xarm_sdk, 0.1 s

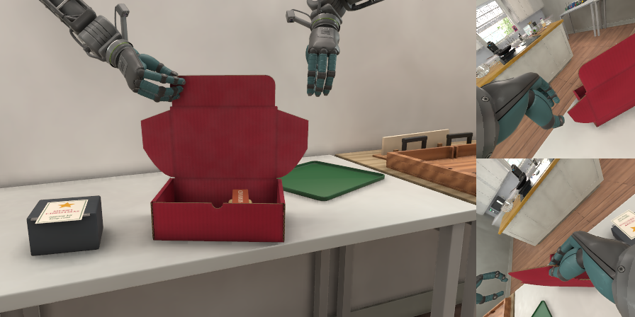R 13 -111 1102, -48 81 -33, 84 31 -44, 0, tips 15 38 124, 22 50 125, 4 53 124, -13 54 123. L -122 145 1085, 5 -9 -99, -95 -31 -2, 30, tips 15 -25 124, 21 -69 126, 4 -69 125, -12 -70 122. Base. Camera 806 370 1145, -89 -39 -22, -40 92 -1
right.set_servo_cartesian([13.1, -111.2, 1101.9, -127.1, -56.4, 62.5])
right.set_gripper_position(0)
right.move_thumb(14.8, 38.3, 124.5)
right.move_index(22.1, 49.9, 124.7)
right.move_middle(4.1, 52.7, 124.4)
right.move_ring(-13.2, 54.0, 122.8)
left.set_servo_cartesian([-122.0, 145.0, 1085.1, -178.7, -5.9, -72.3])
left.set_gripper_position(264)
left.move_thumb(15.0, -24.5, 124.4)
left.move_index(20.8, -69.3, 125.7)
left.move_middle(4.1, -69.4, 125.4)
left.move_ring(-12.4, -69.9, 121.6)
base.move(0.0, 0.0, 0.0)

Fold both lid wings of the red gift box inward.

right.set_servo_cartesian([28.4, -106.7, 1092.6, -114.8, -45.9, 52.9])
right.move_thumb(18.2, 65.1, 113.1)
right.move_index(19.3, 38.5, 119.9)
right.move_middle(4.1, 47.2, 121.4)
right.move_ring(-12.0, 46.0, 119.9)
left.set_servo_cartesian([-122.2, 145.0, 1085.1, -178.7, -5.9, -72.3])
left.set_gripper_position(261)
left.move_thumb(15.1, -24.5, 124.5)
left.move_index(20.9, -68.4, 125.2)
left.move_middle(4.1, -69.4, 125.1)
left.move_ring(-12.5, -69.7, 121.6)
base.move(-0.1, 0.1, 0.0)
